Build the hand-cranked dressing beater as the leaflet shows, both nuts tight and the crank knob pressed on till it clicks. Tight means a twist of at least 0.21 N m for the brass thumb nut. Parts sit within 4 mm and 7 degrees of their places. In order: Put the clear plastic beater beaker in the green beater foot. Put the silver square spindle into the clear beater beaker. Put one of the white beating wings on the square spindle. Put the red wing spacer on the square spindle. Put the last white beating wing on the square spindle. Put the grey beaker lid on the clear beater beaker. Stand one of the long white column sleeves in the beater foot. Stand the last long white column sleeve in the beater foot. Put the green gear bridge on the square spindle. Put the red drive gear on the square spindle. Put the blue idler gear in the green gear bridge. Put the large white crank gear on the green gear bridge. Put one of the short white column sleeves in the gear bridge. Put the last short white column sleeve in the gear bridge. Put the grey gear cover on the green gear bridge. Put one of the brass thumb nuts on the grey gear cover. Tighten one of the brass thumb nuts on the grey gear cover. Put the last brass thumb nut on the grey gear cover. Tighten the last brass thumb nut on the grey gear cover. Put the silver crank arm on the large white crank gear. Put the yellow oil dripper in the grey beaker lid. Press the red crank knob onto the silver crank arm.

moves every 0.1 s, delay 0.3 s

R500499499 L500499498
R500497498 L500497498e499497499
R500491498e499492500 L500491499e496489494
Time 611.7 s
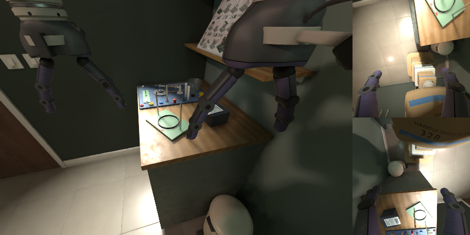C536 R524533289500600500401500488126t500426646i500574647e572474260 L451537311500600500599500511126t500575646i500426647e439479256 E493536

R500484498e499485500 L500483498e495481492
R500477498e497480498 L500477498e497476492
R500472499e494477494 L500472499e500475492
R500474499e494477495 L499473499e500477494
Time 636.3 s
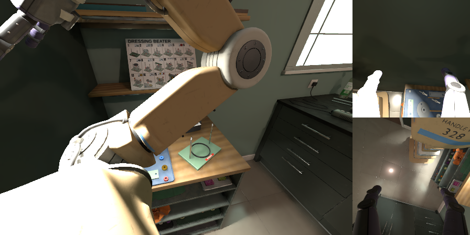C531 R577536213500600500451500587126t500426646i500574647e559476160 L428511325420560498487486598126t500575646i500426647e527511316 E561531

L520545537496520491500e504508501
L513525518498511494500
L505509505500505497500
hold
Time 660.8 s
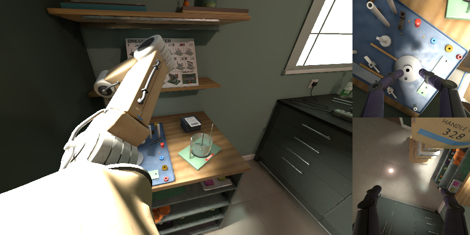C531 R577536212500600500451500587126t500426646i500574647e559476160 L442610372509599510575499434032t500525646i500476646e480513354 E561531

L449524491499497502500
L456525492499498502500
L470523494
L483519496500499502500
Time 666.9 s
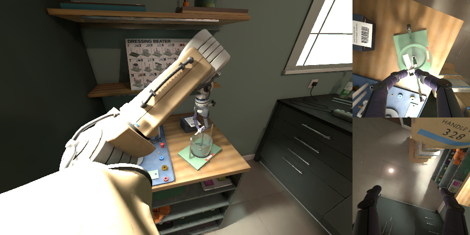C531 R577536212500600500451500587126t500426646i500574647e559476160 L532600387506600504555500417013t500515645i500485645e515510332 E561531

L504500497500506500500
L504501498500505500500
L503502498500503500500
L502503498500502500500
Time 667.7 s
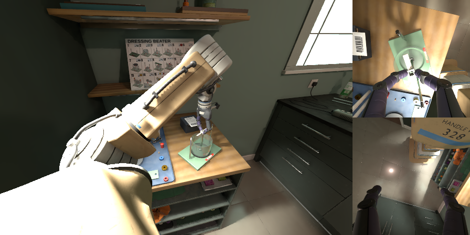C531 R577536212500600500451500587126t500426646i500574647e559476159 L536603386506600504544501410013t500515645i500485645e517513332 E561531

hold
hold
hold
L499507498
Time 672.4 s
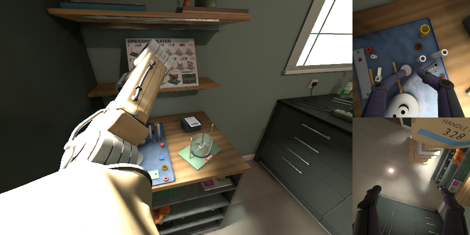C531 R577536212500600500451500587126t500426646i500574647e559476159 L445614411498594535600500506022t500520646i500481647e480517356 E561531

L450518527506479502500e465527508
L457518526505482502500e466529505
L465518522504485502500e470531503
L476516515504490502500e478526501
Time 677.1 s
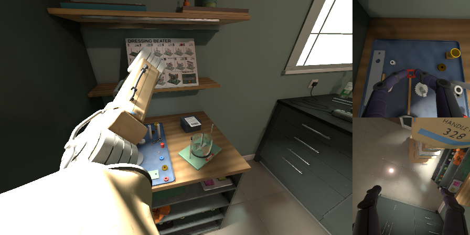C531 R577536212500600500451500587126t500426646i500574647e559476159 L440613415490588547598500522012t500514645i500485646e481516355 E561531

L555484476499519499500
L556486477499520499500
L557487477499520500500e525486475
L558488477499520500500
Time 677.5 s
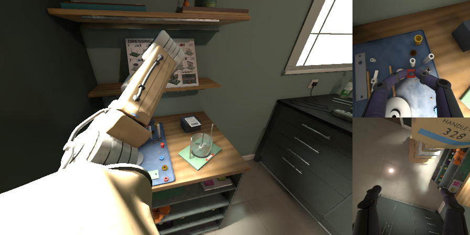C531 R577536212500600500451500587126t500426646i500574647e559476160 L463606405502588548600500495012t500514645i500485646e494508346 E561531

L557489477499520500500
L558491478499520500500
L557493480499519499500
L558494480499520499500e518497477
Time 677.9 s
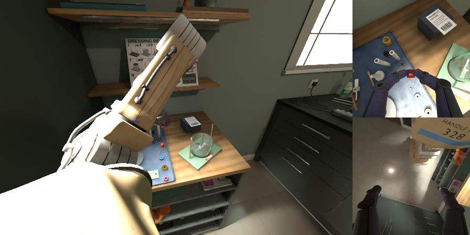C531 R577536212500600500451500587126t500426646i500574647e559476160 L489600396516588545594501465012t500514645i500485646e506502335 E561531

L556495481499519500500e516499479
L554497483500518499500e516502481
L549500485500516499500e515506486
L537503488500512499500e512507492
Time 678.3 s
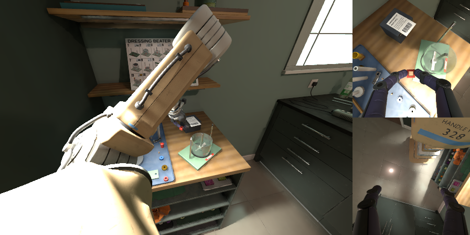C531 R577536213500600500451500587126t500426646i500574647e558476160 L514598387528589537580500440012t500514645i500485646e514501324 E561531

L524504492500508499500e508507497
L512503496e503504500
L503500498500502500500e501502501
L499498499
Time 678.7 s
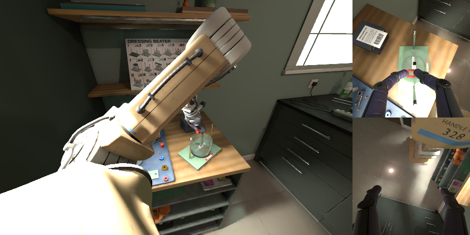C531 R577536213500600500451500587126t500426646i500574647e559476160 L531600382535588532567500426012t500514645i500485646e519504320 E561531

hold
hold
hold
hold
L498499500
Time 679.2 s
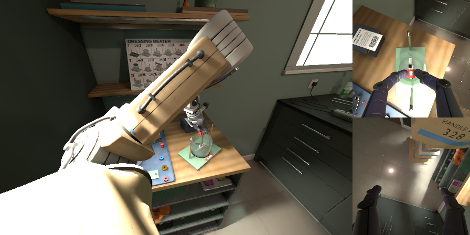C531 R577536212500600500451500587126t500426646i500574647e559476160 L532601382535588531566500425012t500514645i500485646e520504320 E561531

hold
hold
hold
L500498500
L502499501
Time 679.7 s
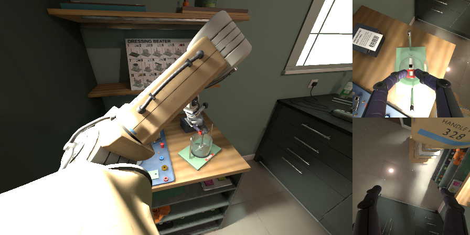C531 R577536212500600500451500587126t500426646i500574647e559476160 L532601382535588531566500425012t500514645i500485646e520504320 E561531

L503500502
L503500502501499499500
L503499502
L503499502
L503500502
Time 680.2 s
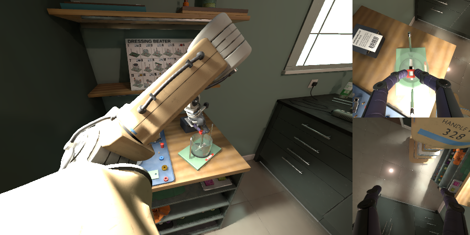C531 R577536212500600500451500587126t500426646i500574647e559476160 L533601384535588532567500425012t500514645i500485646e520505320 E561531

L503501502
L502501502
L501502501
L500503500
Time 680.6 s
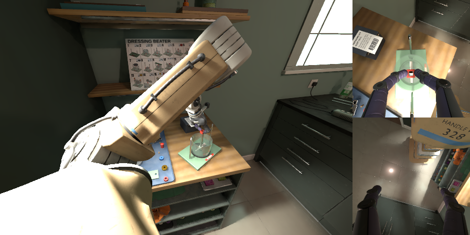C531 R577536212500600500451500587126t500426646i500574647e559476160 L535602385536588532567500426012t500514645i500485646e520506321 E561531

L499502499
L499502499
L499503499
L499503499
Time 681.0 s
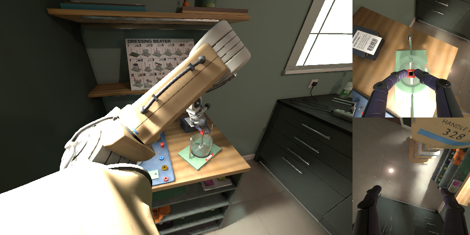C531 R577536212500600500451500587126t500426646i500574647e559476160 L535603386536588532567500426012t500514645i500485646e521508322 E561531

hold
hold
hold
L500510498
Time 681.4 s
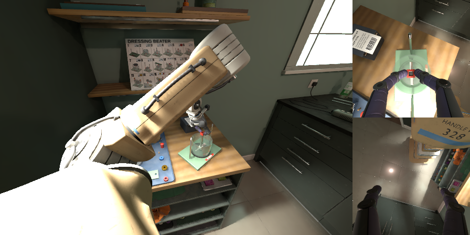C531 R577536212500600500451500587126t500426646i500574647e559476160 L535605386536588532567500426012t500514645i500485646e521509322 E561531

L500523499
L499530499
L499531499
L499526499e510527504
L499519499
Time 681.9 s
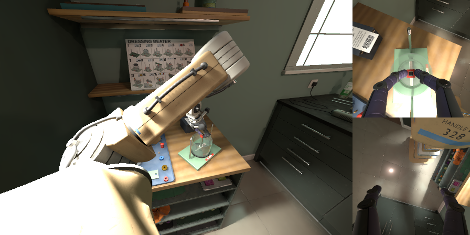C531 R577536213500600500451500587126t500426646i500574647e559476160 L535612386536588532567500426012t500514645i500485646e523515325 E561531

L499509498
hold
hold
hold
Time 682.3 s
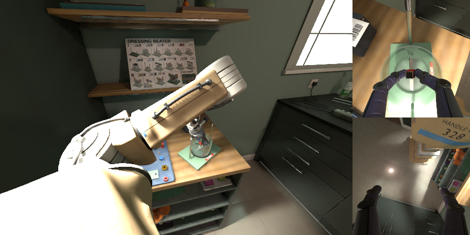C531 R577536212500600500451500587126t500426646i500574647e558476160 L535623386536588532567500426012t500514645i500485646e526523327 E561531

Lt500492497i500515494
Lt500497499i500505498
Lt500501500i500499500
Lt500503500i500497500
Li500497500
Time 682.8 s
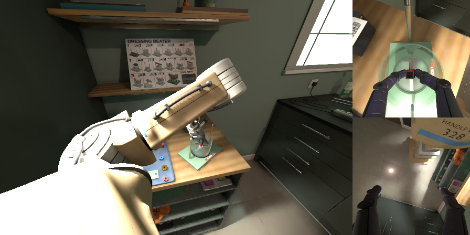C531 R577536212500600500451500587126t500426646i500574647e559476160 L535623386536588532567500426013t500514646i500485646e526523327 E561531

hold
Lt500502500i500499500
hold
Lt500502500
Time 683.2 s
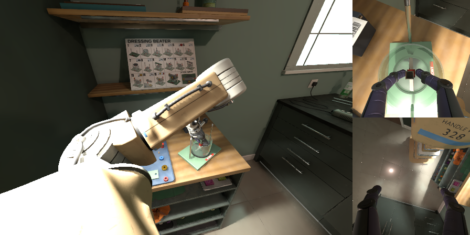C531 R577536212500600500451500587126t500426646i500574647e559476160 L535623386536588532567500426019t500517646i500482646e526523327 E561531

Li500499500
L500496499
L500486499
L499474499
L499459499
L495452499500499500500i500501500
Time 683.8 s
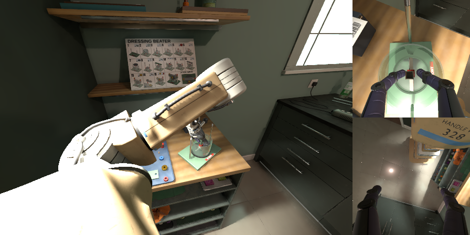C531 R577536212500600500451500587126t500426646i500574647e559476160 L535622385536588532567500426022t500520646i500481646e526522326 E561531

L477463501499495502500t500496499i500506499e487473495
L456479504497491503500t500499500i500501500
L445493507496490503500t500501500
L440502507496489503500t500502501
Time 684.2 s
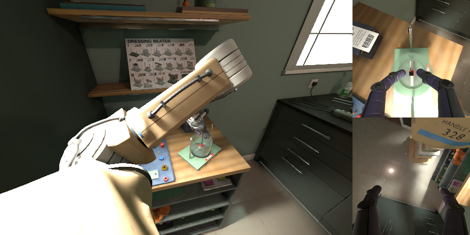C531 R576536212500600500451500587126t500426646i500574647e558476160 L533605386535588533568500427022t500520646i500481646e522510322 E561531

L439507507496488503500i500498501
L440509507496488503500e477502527
L440510506496488503500e474504528
L440510506496488503500e473506527
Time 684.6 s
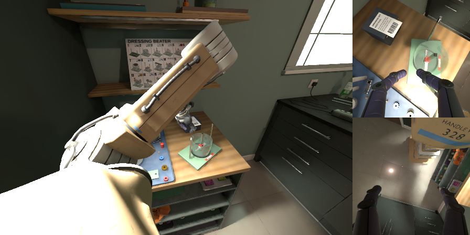C531 R577536212500600500451500587126t500426646i500574647e559476160 L509604389526591533579500438021t500520646i500482646e514507331 E561531

L440510507496488503500
L441510507496488503500
L440511507496488503500
L442511507496489502500
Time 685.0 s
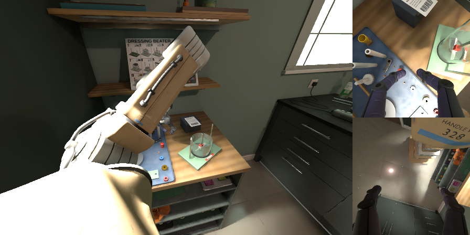C531 R577536212500600500451500587126t500426646i500574647e559476160 L483609392517594531589499454022t500520646i500481647e501509344 E561531

L441512506496489502500
L440513506496488502500e457515518
L440513507496488501500
L443513507496489501500
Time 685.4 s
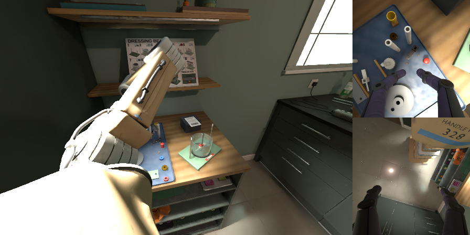C531 R577536212500600500451500587126t500426646i500574647e559476160 L458614396509596526595500469022t500520646i500481647e485515354 E561531

L446514507497490501500
L453514506498491501500
L464513504498493501500
L477511502499496501500
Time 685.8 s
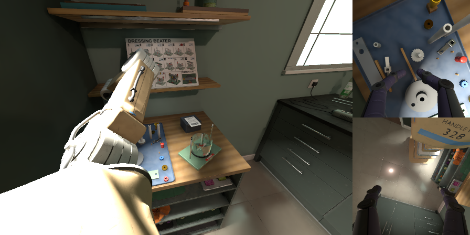C531 R577536212500600500451500587126t500426646i500574647e559476159 L432621399503598520599499486022t500520646i500481647e465524359 E561531

L489506500
hold
L500498499
hold
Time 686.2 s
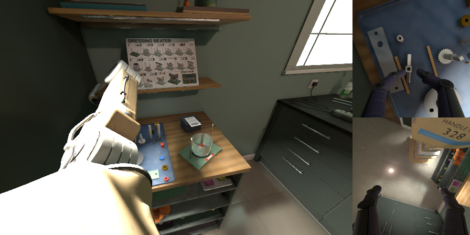C531 R577536212500600500451500587126t500426646i500574647e560476159 L418627401501599517600500495022t500520646i500481647e455530360 E561531

L500499499t500494500i500506500
L499503498500499500500
L499507497t500494500i500506500
L500509497t500494500i500506500
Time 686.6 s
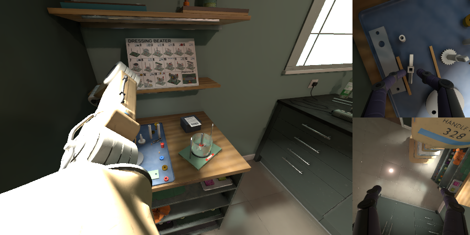C531 R577536212500600500451500587126t500426646i500574647e559476160 L418627401501598517600500495022t500520646i500481647e455530360 E561531

L500509497t500494500i500506500
L500509498t500494500i500506500
L499508498t500494500i500506500
L499504499t500497499i500505498
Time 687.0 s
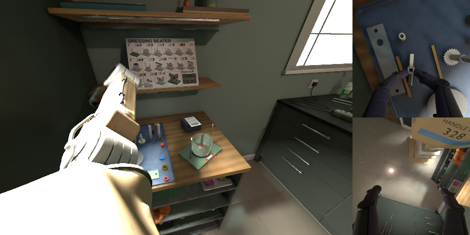C531 R577536212500600500451500587126t500426646i500574647e559476160 L418631400501599517600500496006t500511646i500488647e454532360 E561531

Lt500493497i500509496
hold
Lt500493497i500510496
Lt500492497i500510496
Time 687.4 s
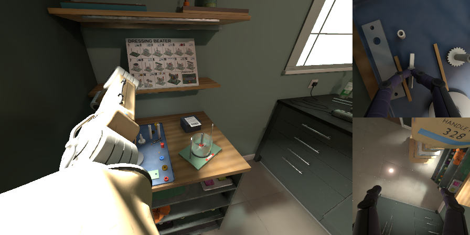C531 R577536212500600500451500587126t500426646i500574647e559476160 L418634401500598517600500496000t500507647i500493647e453533360 E561531

L500499498t500491496i500512495
Li500513494
Lt500490495i500514493
Lt500489495i500515493
Lt500488494i500516492
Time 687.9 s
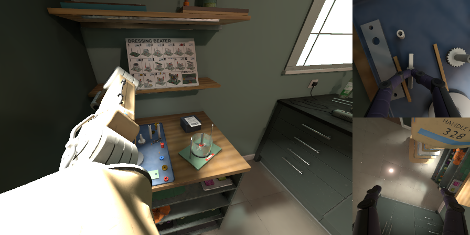C531 R577536212500600500451500587126t500426646i500574647e559476160 L418635400501598517600500496000t500506646i500495646e453533360 E561531

Li500517491
Lt500487493i500519490
hold
hold
L499500499
hold
Li500518491
hold
L499499498
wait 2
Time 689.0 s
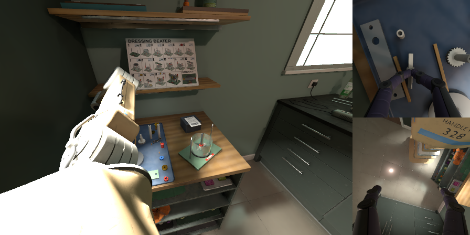C531 R577536213500600500451500587126t500426646i500574647e559476160 L418635400501598517600500496000t500506646i500495646e453534360 E561531

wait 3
L501500500
L503500503
L505500506
L507500508
L508500508
L508500508
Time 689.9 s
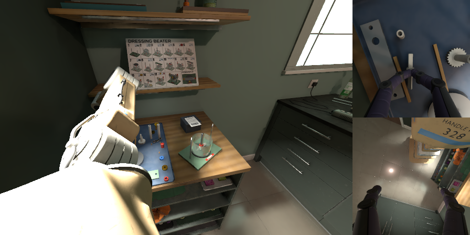C531 R577536213500600500451500587126t500426646i500574647e559476160 L418635402500599517600501496000t500506646i500495646e453534361 E561531

L507500506t500490496i500513494
Li500514493
Lt500489495i500515493
Lt500491496i500513494
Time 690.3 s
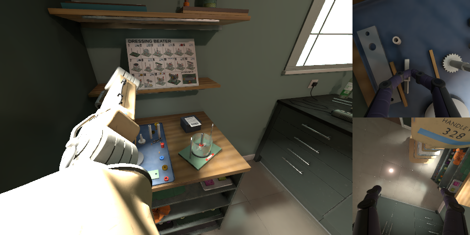C531 R577536213500600500451500587126t500426646i500574647e559476160 L422635405500599517600500496000t500506646i500495646e454534360 E561531

Lt500498498i500504498
Lt500499499i500502499
Lt500504499i500497499
Lt500508500i500492500
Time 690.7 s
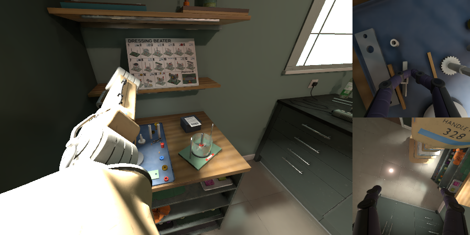C531 R577536212500600500451500587126t500426646i500574647e559476159 L422635405500598517600500496000t500506646i500494646e454534361 E561531

Lt500508500i500491501
Li500493501
hold
L500495499500501500500i500499500
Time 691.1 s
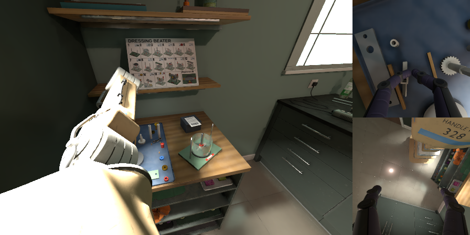C531 R577536212500600500451500587126t500426646i500574647e559476159 L422635405500598517600500496005t500512646i500490646e454534360 E561531

L500489499500503500500
L500486498500505499500t500508500i500492500
L499488498500507499500
L499492498501506500500t500506500i500494500
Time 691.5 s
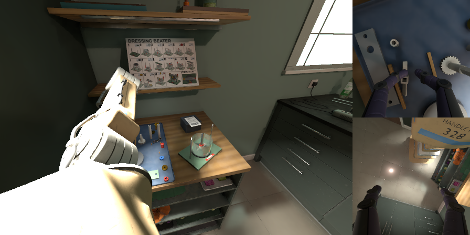C531 R577536212500600500451500587126t500426646i500574647e559476159 L422634405501599517600500494014t500516646i500485647e455533360 E561531

L500496498
L500498498500501500500i500499500
L500498499
hold
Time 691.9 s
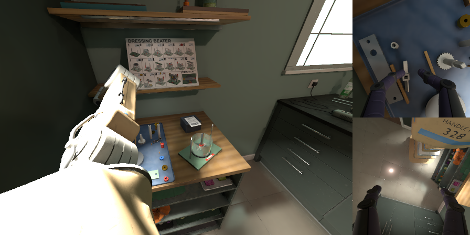C531 R577536212500600500451500587126t500426646i500574647e559476160 L422630405502598518599500486028t500523646i500478647e455532360 E561531

hold
hold
hold
L500498498
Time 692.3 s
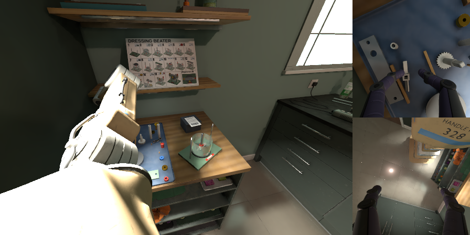C531 R577536212500600500451500587126t500426646i500574647e559476159 L422630405503598517599500486029t500523646i500477647e455532360 E561531

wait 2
L496496494500497500500
L491493489500494500500t500499500i500501500
L490492488500494500500t500496499i500506498
L491493490500495500500t500497500i500503500
L494496493500497500500t500496499i500507498
Lt500501501i500499501
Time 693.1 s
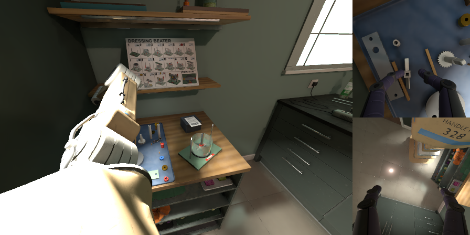C531 R577536212500600500451500587126t500426646i500574647e559476159 L420628402502598517600500491028t500523646i500478647e455530360 E561531

Lt500496499i500507498
Lt500500501i500498501
Lt500496500i500503501
L500503498t500497500i500502501
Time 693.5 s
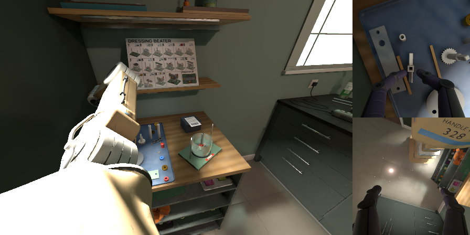C531 R577536212500600500451500587126t500426646i500574647e559476160 L418627400501598518600500495021t500520646i500482646e455530360 E561531

L500507498t500495500i500504500
L499509499t500496500i500505500
L499509500t500496500i500505500
L500509499t500496500i500504500
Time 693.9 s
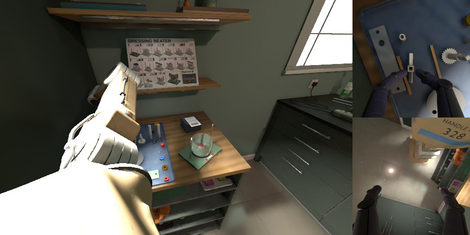C531 R577536212500600500451500587126t500426646i500574647e559476160 L418629400501598517600500495014t500516646i500485647e454531360 E561531

L500508498t500496500i500505500
L500504498t500496500i500505500
Lt500496500i500504500
L500500499500499499500i500501500
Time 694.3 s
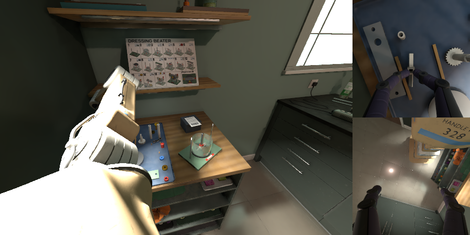C531 R577536212500600500451500587126t500426646i500574647e559476159 L418634400501599517600500495004t500511646i500490646e453534360 E561531

Lt500496499i500505498
Lt500492496i500511495
Lt500487493i500517491
L500499499i500518491
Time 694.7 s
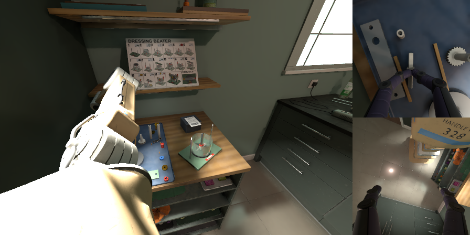C531 R577536212500600500451500587126t500426646i500574647e559476160 L418635400501598517600500495000t500508646i500494646e452534360 E561531

hold
L502499501t500490495i500515493
L505499504t500491496i500513494
L506500506t500490495i500515493
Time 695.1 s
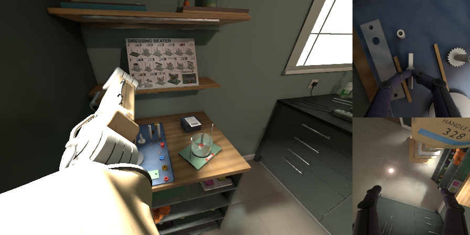C531 R577536212500600500451500587126t500426646i500574647e559476160 L418635401501598517600499496000t500506645i500495645e453534360 E561531

L507500507t500489495i500516492
L508500508t500488494i500517491
L507500508t500490495i500515493
L503500504t500492496i500511495
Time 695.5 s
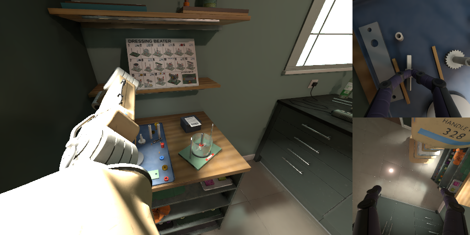C531 R577536213500600500451500587126t500426646i500574647e559476160 L419635403501599517600500496000t500506645i500495645e453534361 E561531

Li500512494
Lt500491496i500514494
Lt500496498i500505498
Lt500499499i500502499
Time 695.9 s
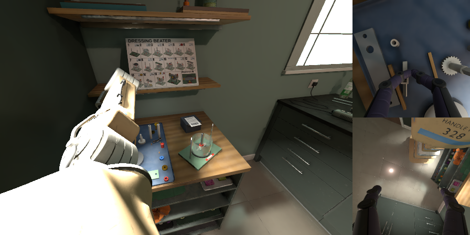C531 R577536212500600500451500587126t500426646i500574647e559476159 L422635405501599517600499496000t500507645i500495646e454534360 E561531

Lt500501499i500499499
Lt500505500i500494500
Lt500507501i500491501
hold
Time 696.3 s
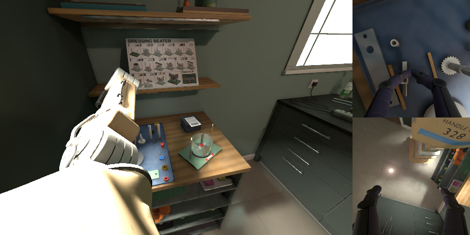C531 R577536212500600500451500587126t500426646i500574647e559476160 L422635405501598517600499495000t500508646i500494646e454534360 E561531

Lt500504500
L500497498
L500492498500501500500t500500499i500501500
L500487499500502500500t500506500i500494500
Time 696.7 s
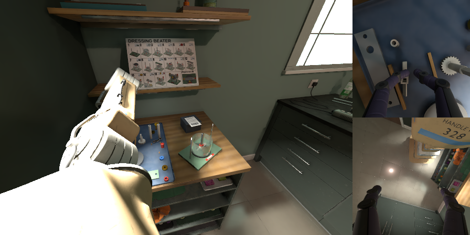C531 R577536212500600500451500587126t500426646i500574647e559476159 L422635405501598517600499496011t500514646i500486647e454534360 E561531

L500487499500504501500t500508501i500492500
L500490498501505501500
L500494498501504500500t500503500
hold
